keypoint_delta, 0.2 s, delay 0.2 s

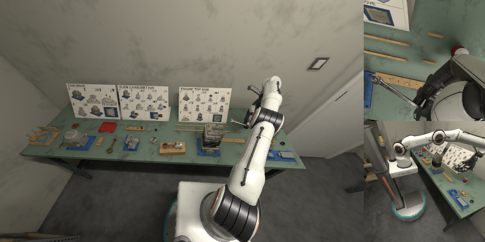R 462 667 535, -42 46 -78, 20 89 42, 0, tips 22 55 176, 33 77 178, 8 76 178, -14 61 81, -31 59 73. Base. Head 3 49. Camera 1632, 0 76 65, 100 0 0

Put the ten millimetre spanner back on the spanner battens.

R544527478439513558446512555t498506498i499498499m500497499r500500499l501500500 B500500500 E501500
